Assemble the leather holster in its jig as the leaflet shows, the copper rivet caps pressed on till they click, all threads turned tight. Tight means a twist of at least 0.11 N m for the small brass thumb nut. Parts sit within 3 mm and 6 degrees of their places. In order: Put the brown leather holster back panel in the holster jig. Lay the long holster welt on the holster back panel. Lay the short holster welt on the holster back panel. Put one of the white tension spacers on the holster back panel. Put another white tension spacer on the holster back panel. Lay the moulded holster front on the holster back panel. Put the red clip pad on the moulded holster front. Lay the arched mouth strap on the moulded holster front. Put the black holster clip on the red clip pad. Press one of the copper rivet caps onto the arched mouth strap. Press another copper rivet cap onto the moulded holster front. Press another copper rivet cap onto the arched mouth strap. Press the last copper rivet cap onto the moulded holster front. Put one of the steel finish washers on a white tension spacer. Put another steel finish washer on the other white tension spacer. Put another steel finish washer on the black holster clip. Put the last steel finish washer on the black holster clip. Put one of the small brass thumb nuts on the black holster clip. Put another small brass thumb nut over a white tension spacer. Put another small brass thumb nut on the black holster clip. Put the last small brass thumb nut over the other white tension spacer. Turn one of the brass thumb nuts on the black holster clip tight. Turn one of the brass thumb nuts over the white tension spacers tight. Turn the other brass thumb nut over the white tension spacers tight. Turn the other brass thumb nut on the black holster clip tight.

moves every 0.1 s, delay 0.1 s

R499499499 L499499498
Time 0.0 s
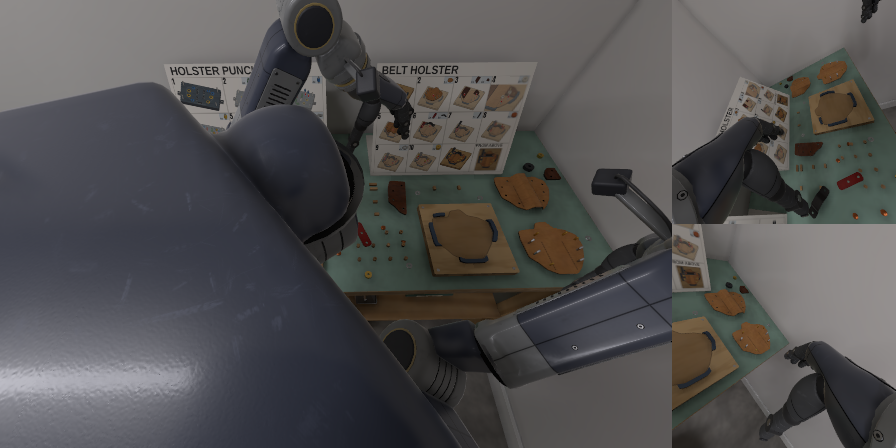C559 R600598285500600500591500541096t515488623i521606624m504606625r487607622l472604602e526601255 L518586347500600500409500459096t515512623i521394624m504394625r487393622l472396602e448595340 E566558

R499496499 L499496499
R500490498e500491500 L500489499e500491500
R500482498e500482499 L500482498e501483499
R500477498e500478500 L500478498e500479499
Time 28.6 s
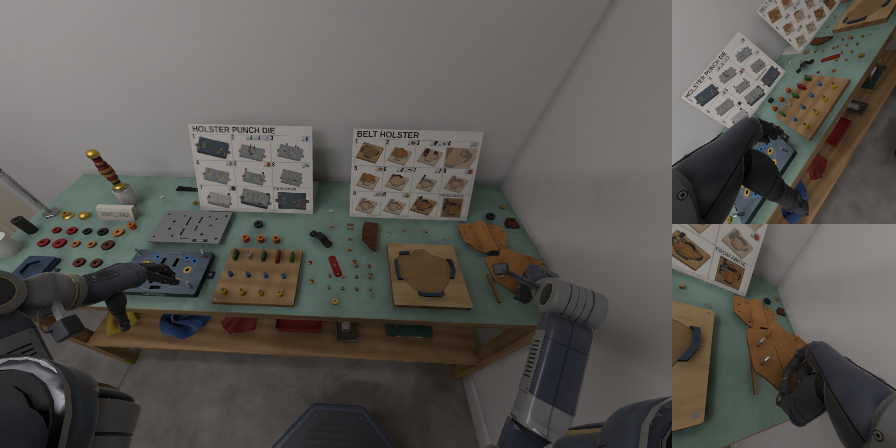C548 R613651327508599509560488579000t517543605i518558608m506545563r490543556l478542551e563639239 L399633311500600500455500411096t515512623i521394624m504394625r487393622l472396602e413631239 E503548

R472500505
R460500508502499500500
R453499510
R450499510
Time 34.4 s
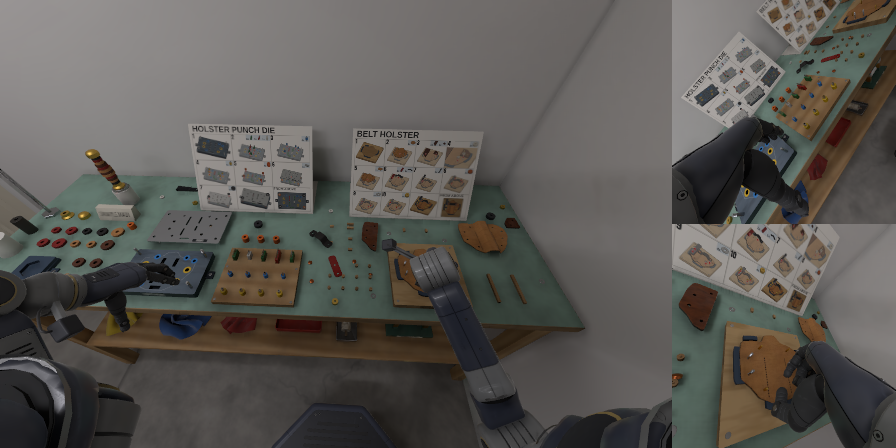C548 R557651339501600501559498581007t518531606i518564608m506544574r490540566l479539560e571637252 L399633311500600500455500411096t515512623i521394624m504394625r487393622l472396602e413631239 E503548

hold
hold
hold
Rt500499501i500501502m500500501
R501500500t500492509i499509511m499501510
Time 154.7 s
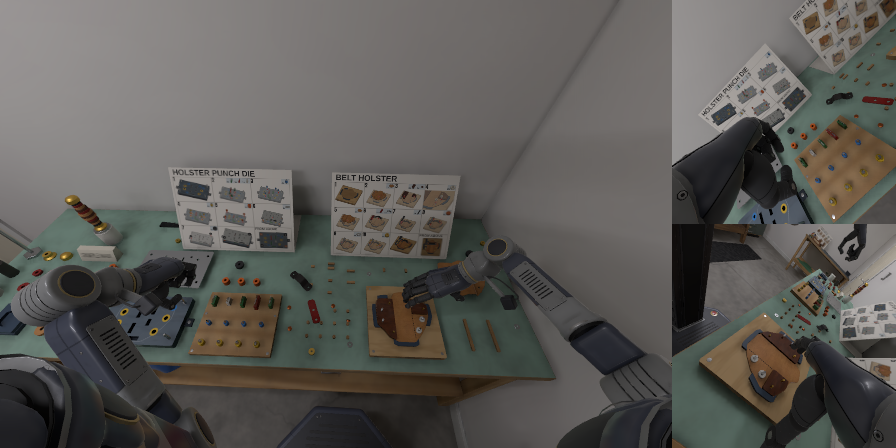C548 R570675332500600500400500496096t515468610i521625611m504626612r487626608l471621588e610607264 L411639320500600500477500403011t517471606i517435608m506456574r490460566l478461559e436639251 E503548

R530499522500532500500t500500501i501500500m500501500e502502489
R528499521500533499500t500501501i500499501m500499501e501502489
R526499520501533499500t500502501i500498501m500498501e501503489
R524499519501532500500t500499499i499500500m501500500e501502490
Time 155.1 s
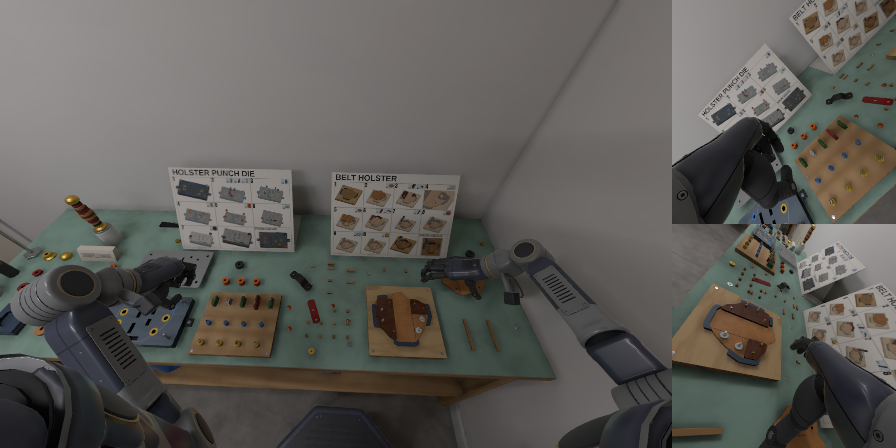C548 R584676342500600499410500544096t515469611i521624612m504626612r487626609l471621588e611608260 L411639320500600500476500403011t517471606i517435608m506456574r490460566l478461559e436639251 E503548

R524499518500532500500t500500501i500501499m500500501
R524499517500533499500t500499500
R522499517501533499500
R520500516501531499500e502497499
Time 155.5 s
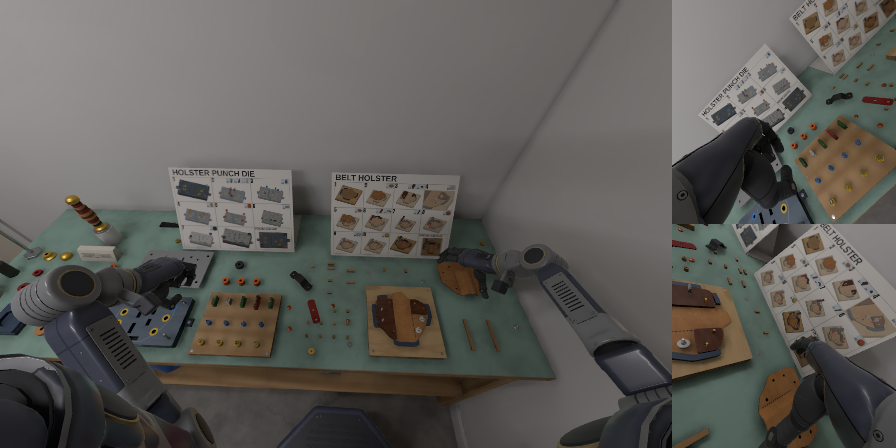C548 R595675351499600499443500582096t515469612i521624612m504625613r487626609l471621588e611609256 L411639320500600500477500403011t517471606i517435608m506456574r490460566l478461559e436639251 E503548

R518500514501530500500
R516499513500530500500
R515499512500528499500
R509498507501517499500
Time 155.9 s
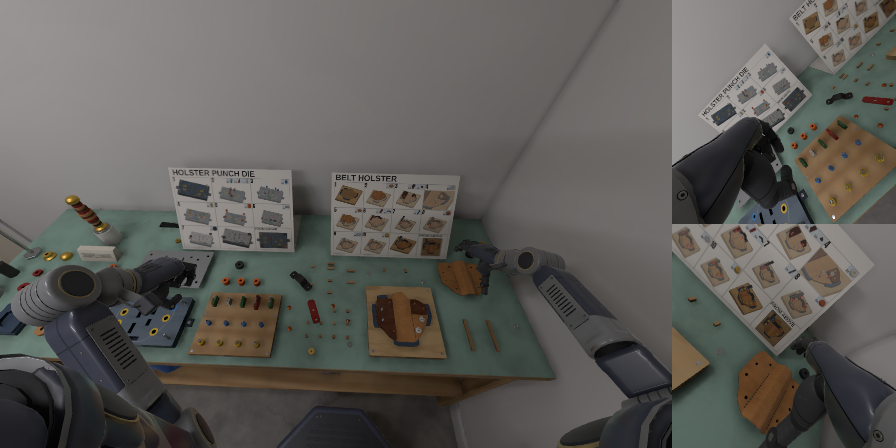C548 R604676358499600499488500599096t515469611i521624612m504625613r487626609l471621588e612608257 L411639320500600500477500403011t517471606i517435608m506456574r490460566l478461559e436639251 E503548

R501499502
hold
hold
hold
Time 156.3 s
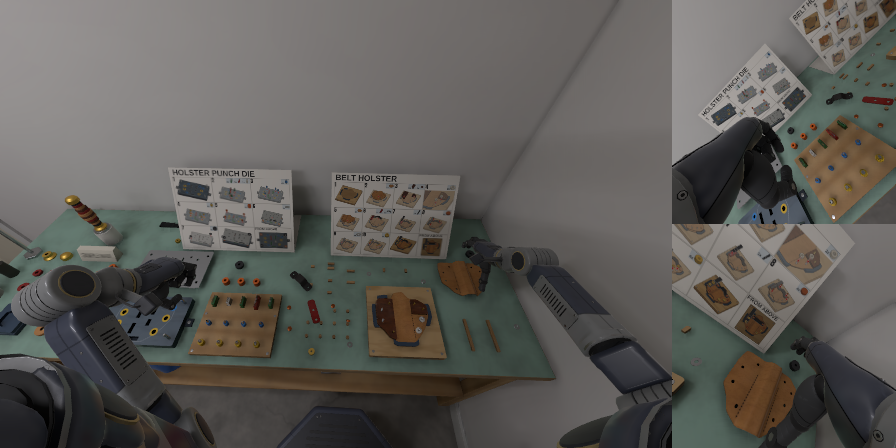C548 R606676360499600500503500600096t515469611i521624612m504625613r487626609l471621588e611608258 L411639320500600500477500403011t517471606i517435608m506456574r490460566l478461559e436639250 E503548

hold
R499514498
R499528498
R499531499e492507508
R500527500
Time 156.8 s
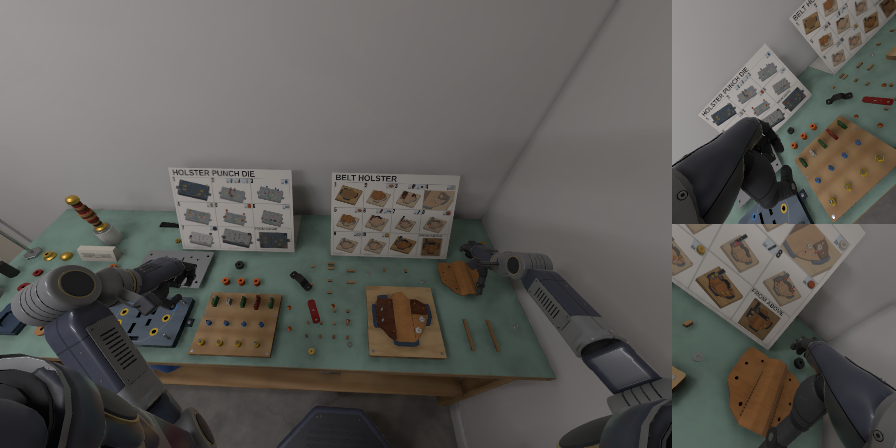C548 R606682360499600500503500600096t515469611i521624612m504625613r487626609l471621588e609611258 L411639320500600500477500403011t517471606i517435608m506456574r490460566l478461559e436639251 E503548

R500519499
R499511498
hold
R500500499
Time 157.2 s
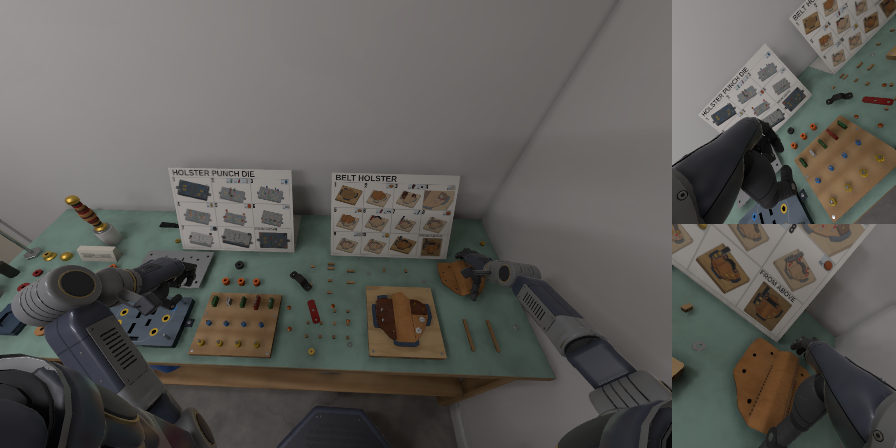C548 R606691360500600500503500600096t515469611i521624612m504625613r487626609l471621588e606613260 L411639320500600500477500403011t517471606i517435608m506456574r490460566l478461559e436639250 E503548

hold
Rt500505503i500496503m500494504r500494504l501495505
hold
Ri500496504m500495504r500495504l501495504
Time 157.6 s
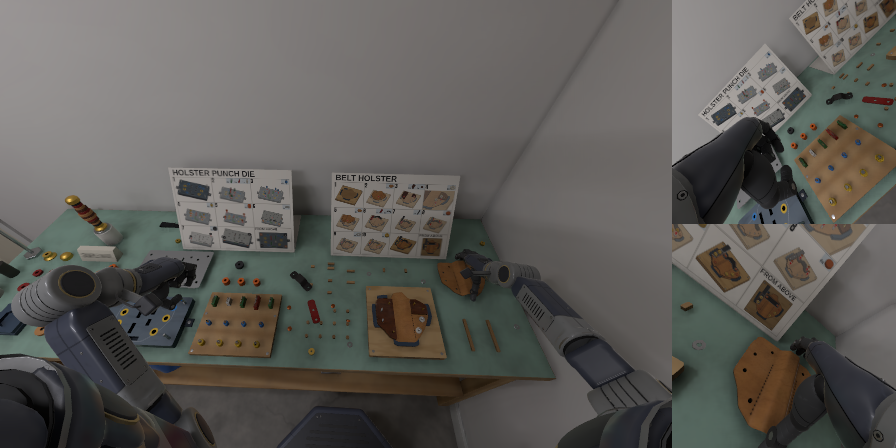C548 R606692360500600500503500600096t515471613i521622613m504622616r487622612l471618591e606613261 L411639320500600500477500403011t517471606i517435608m506456574r490460566l478461559e436639250 E503548

Ri500496503m500495503r500496503l500496504
Rt500501501i500495504m500495504r500495503l500496503
Rt500499500i500494504m500495504r500495503l500496504
Rt500495497i500499500m500495503r500495503l500495503
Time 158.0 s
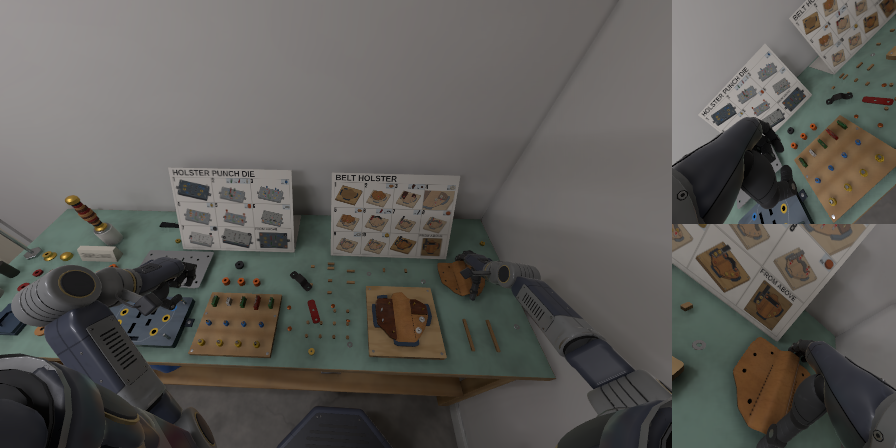C548 R606692360500600500503500600096t515474615i521617617m504616620r487616616l472612596e606613261 L411639320500600500477500403011t517471606i517435608m506456574r490460566l478461559e436639250 E503548

Ri500501499m500494503r500496503l500495504
Rm500494503r500496503l500495504
Rm500494502r500496503l500495503
Rm500494502r500495502l500495503
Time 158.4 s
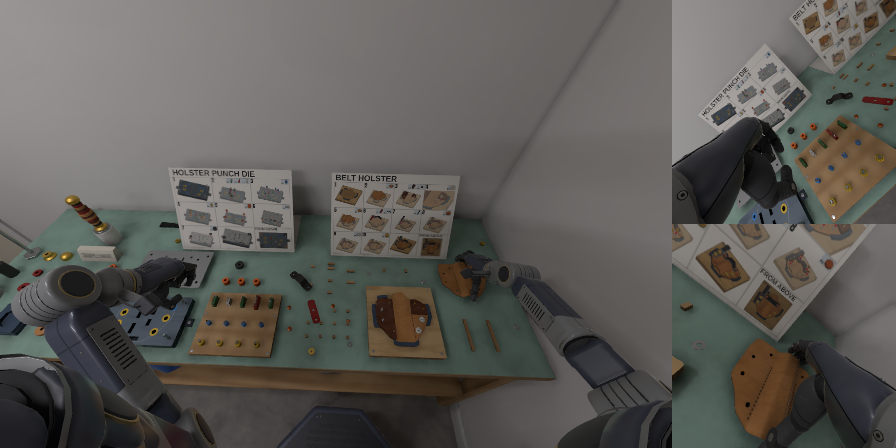C548 R606692360500600500503500600096t515469612i521618617m504609624r488611620l472606601e606613261 L411639320500600500477500403011t517471606i517435608m506456574r490460566l478461559e436639250 E503548

Rm500499500r500494502
Rt500504502i500497501r500499501l500501500
Rt500508505i500494502m500499500
Rt500509506i500494503m500497501r500499500
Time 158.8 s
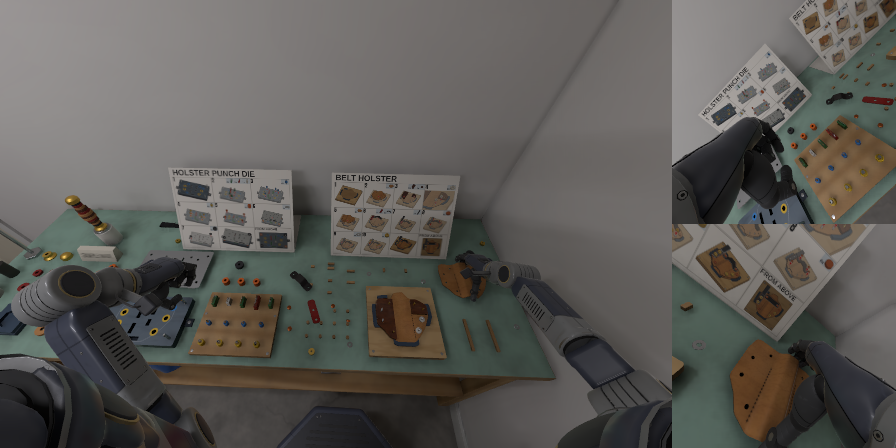C548 R606692360500600500503500600096t515469612i521616618m504607625r487608622l472604602e606613261 L411639320500600500477500403011t517471606i517435608m506456574r490460566l478461559e436639250 E503548

Rt500504503i500499501m500498501
hold
Rt498501499i500499500m500495500r501497501
Rt498502500i500497501
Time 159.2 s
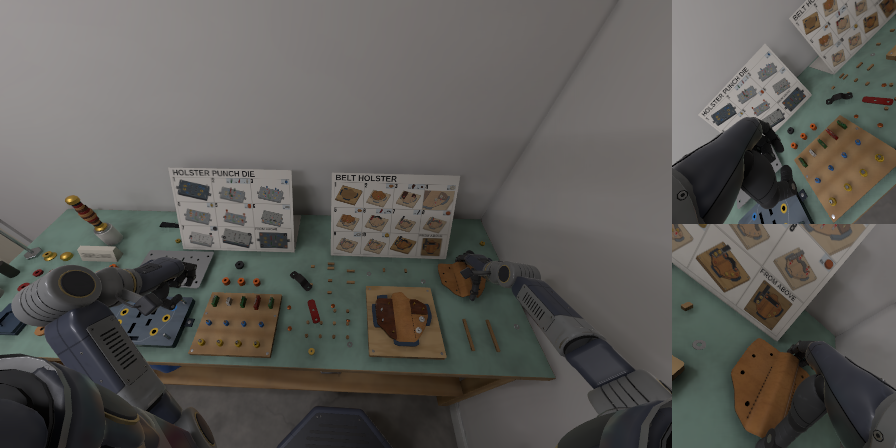C548 R606691360500600500503500600096t516473615i521614619m504609625r487608621l472605602e606613261 L411639320500600500477500403011t517471606i517435608m506456574r490460566l478461559e436639251 E503548

Ri500496501m500494501r501497501
R499498499t498503501r501496501
R499494499t498504502m500494501
R500492499i500496502m500493501
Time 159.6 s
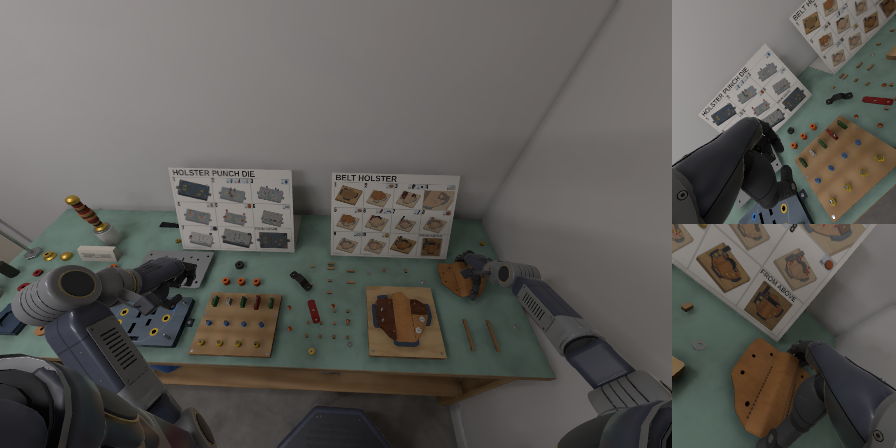C548 R606691360500600500503500600096t516474615i521612619m504608624r487608621l472605602e606613261 L411639320500600500477500403011t517471606i517435608m506456574r490460566l478461559e436639251 E503548

R500490499
R500485499
R500478499t497501500m500491501r501499500
R499473499
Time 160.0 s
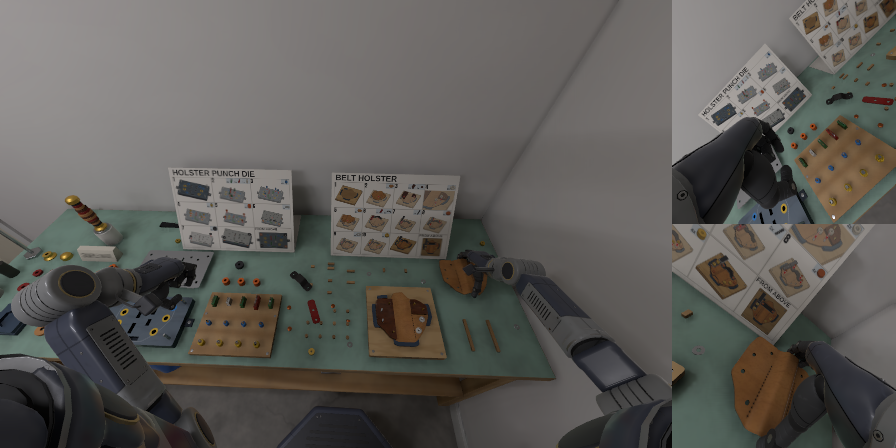C548 R606686360500600500503500600096t516475616i521613619m504609624r487606622l472605602e608612259 L411639320500600500477500403011t517471606i517435608m506456574r490460566l478461559e436639250 E503548

R500472499e510489498
R499479499
R499490499
hold
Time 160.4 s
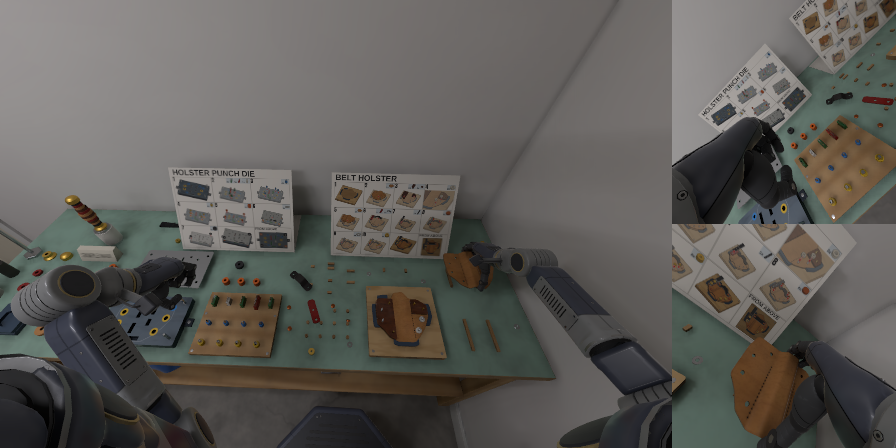C548 R606676360500600500503500600096t515475615i521612620m504608624r487606621l472605602e611608257 L411639320500600500477500403011t517471606i517435608m506456574r490460566l478461559e436639251 E503548

hold
R500499499
R494499496t499501500
R484498490
R471499482499500499500
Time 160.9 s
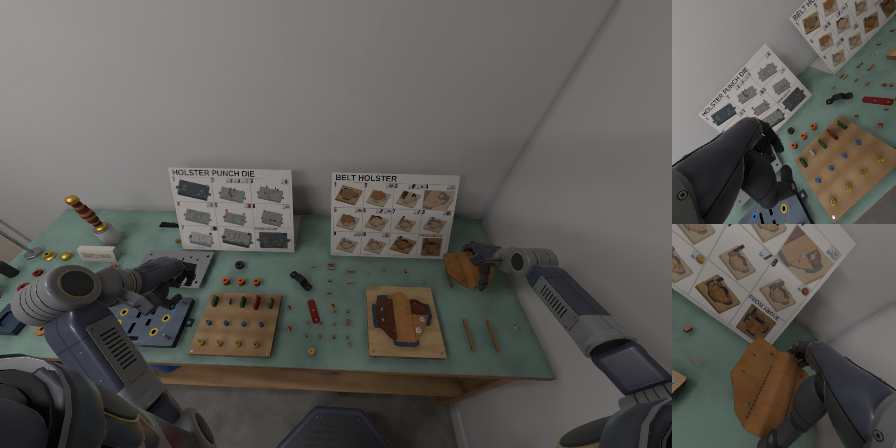C548 R605676359500600500503500600096t515475615i521612620m504608624r487606621l472605602e611608257 L411639320500600500477500403011t517471606i517435608m506456574r490460566l478461559e436639250 E503548

R461500476
R456500473e490515480
R454499472499500499500t501512506i500495503m500497501r500498501l500497502
R453500472t501501501i500504499m500497500r499496500l500498501
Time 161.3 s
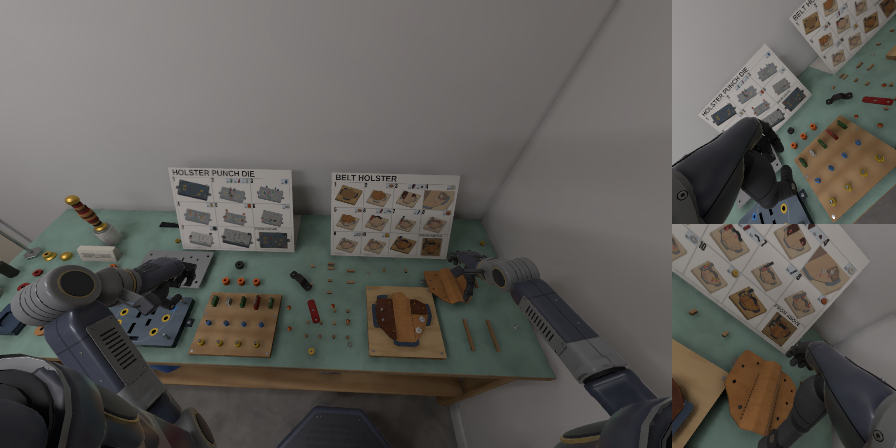C548 R590676350501600500503500600096t514476615i521609621m504600625r488605621l472605602e608614248 L411639320500600500477500403011t517471606i517435608m506456574r490460566l478461559e436639251 E503548

R466500479499499500500t501502502i500501501m500495500r499495500l500497502
Rt500498499i500500501l500496502
R498500498t500498500i500496503m500495500r500495500l500496502
Rt500497498i500495503m500495500r500495500
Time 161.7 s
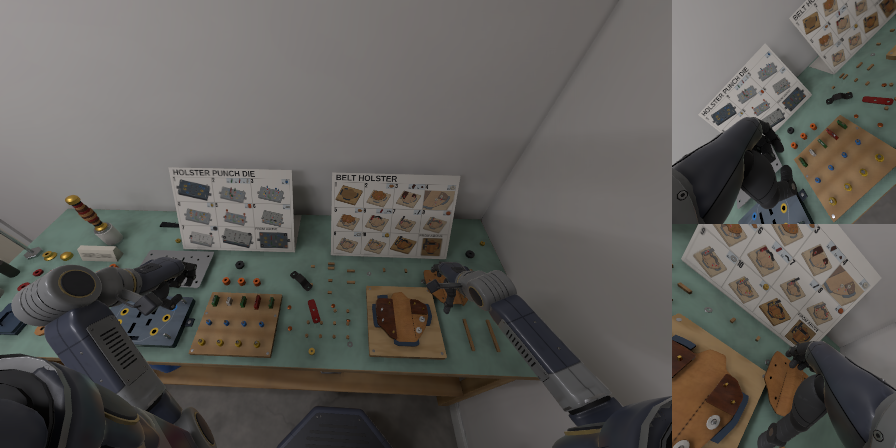C548 R576675342501600499502501600096t515479618i521609622m504596625r487600622l472600605e603620243 L411639320501600500477500403011t517471606i517435608m506456574r490460566l478461559e437639251 E503548

Rt500496497i500494502m500495500r500495500
Rt500493496m500495500r500495500l500497501
Rt500493496i500496501m500495500r500495500
Ri500493501m500495500r500495500
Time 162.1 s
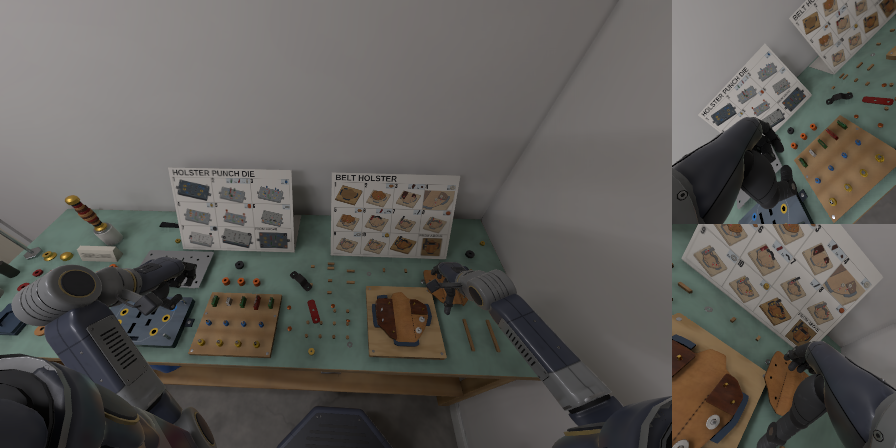C548 R576676342501600499502501600096t515474615i521603625m504589625r487594622l472596607e603620243 L411639320500600500476500403011t517471606i517435608m506456574r490460566l478461559e436639251 E503548

Rt500497498i500494500m500495500r500495500l501493502
Rm500495500r500495500l501489502
Ri500497500m500495500r500495500l500490502
Ri500495500m500495500r500495500l500494500
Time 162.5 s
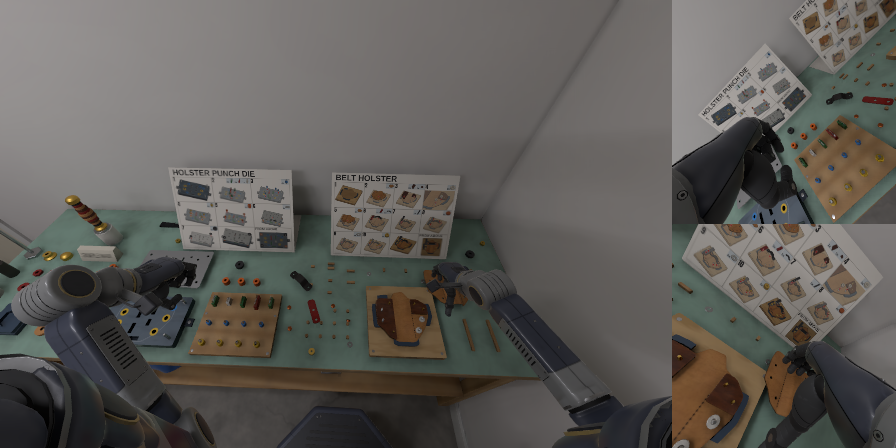C548 R576676342501600499502501600096t515469612i521596625m504583625r487587622l473588609e603620243 L411639320500600500477500403011t517471606i517435608m506456574r490460566l478461559e436639251 E503548

Rm500495500r500495500l500495500
Ri500496500m500495500r500495500l500495500
Ri500496500m500495500r500495500l500495500
Ri500495500m500495500r500495500l500495500
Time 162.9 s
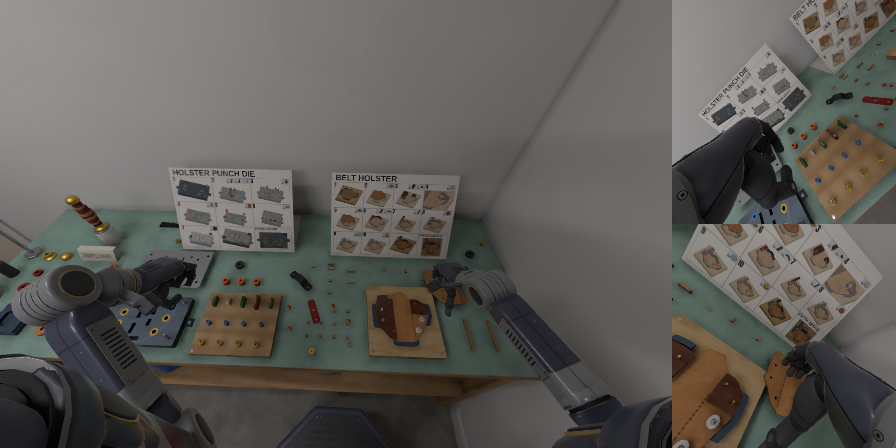C548 R576676342501600499502501600096t515469612i521591625m504577625r487581622l473579609e603620243 L411639320500600500477500403011t517471606i517435608m506456574r490460566l478461559e436639251 E503548

Ri500496500m500495500r500495500l500495500
Ri500495500m500495500r500495500l500495500
Ri500495500m500495500r500495500l500495500
Ri500495500m500495500r500495500l500495500
